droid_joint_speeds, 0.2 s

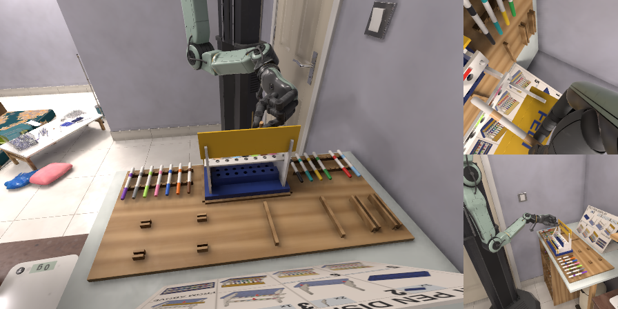R joints -103 -3 108 -56 -50 -28, 148 541 213, 88 39 -27, -42 91 -7, 0, tips 19 44 149, 22 68 150, 8 53 78, -13 50 69. Torso joints 788. Base. Camera 453 913 489, -39 -68 -62, -86 51 -1

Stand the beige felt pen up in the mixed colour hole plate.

[0.20, -0.19, -0.10, -1.07, 0.37, 0.71, 1.00, 0.000, 0.000, 0.000, 0.000, 0.000, 0.000, 0.000, 0.000, 0.000, 0.000, 0.000, 0.000, 0.000, 0.000, 0.000, 0.00]
